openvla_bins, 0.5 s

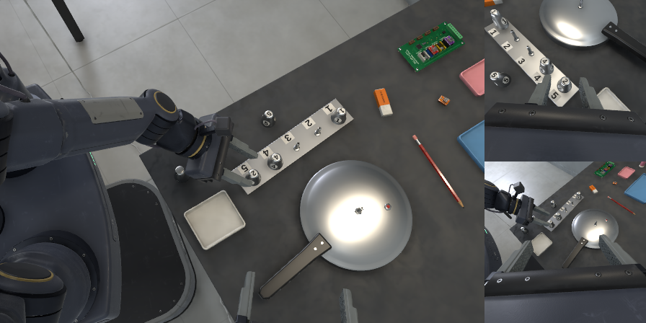R 69 163 558, 11 -51 86, 98 18 -2, 110. L 9 12 846, 69 37 62, -21 93 -31, 46. Camera 874, 1 -32 -95

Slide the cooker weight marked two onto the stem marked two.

128 128 128 128 128 128 255 137 141 155 128 128 128 107
